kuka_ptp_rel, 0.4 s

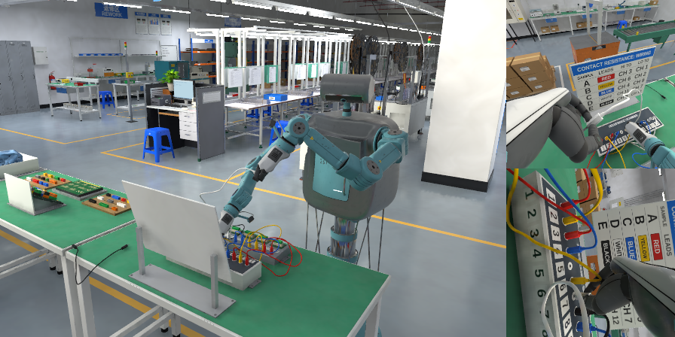R joints 54 17 -62 64 9 -44 10, 663 -147 95, 42 -38 -82, 77 63 11, 0, tips 15 37 124, 16 57 126, 7 45 63. L joints 80 16 -42 77 55 -95 74, 596 62 407, -11 -58 -81, -91 -26 31, 1, tips 19 -35 106, 19 -56 107, 6 -45 62. Torso joints 380. Base. Camera 1469 1046 832, -62 -73 -28, -76 65 1

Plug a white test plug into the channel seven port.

R: PTP_REL {A1 -1.43, A2 0.01, A3 0.07, A4 -0.75, A5 -1.62, A6 1.51, A7 0.97}
R: GRIP(0.3)
R: SET_thumb({thumb_x -2.9, thumb_y 0.6, thumb_z -0.2})
R: SET_index({index_x 0.3, index_y -2.3, index_z -0.6})
L: PTP_REL {A1 0.11, A2 -0.15, A3 -0.05, A4 -0.40, A5 -0.06, A6 0.13, A7 -0.17}
L: GRIP(0.0)
